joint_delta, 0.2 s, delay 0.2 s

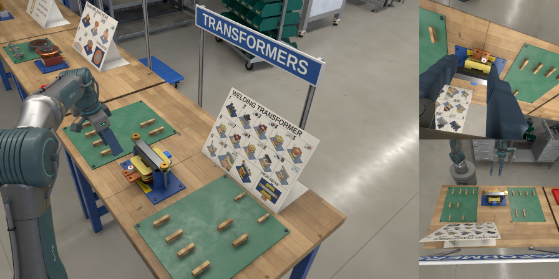R joints -58 17 88 -11 68 59, 366 452 212, 23 1 -97, -4 100 0, 60. Torso joints 35. Base. Camera 114 -413 929, 48 61 -63, 81 -59 4

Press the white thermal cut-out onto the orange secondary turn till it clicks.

R468476524428479552500 B500500500
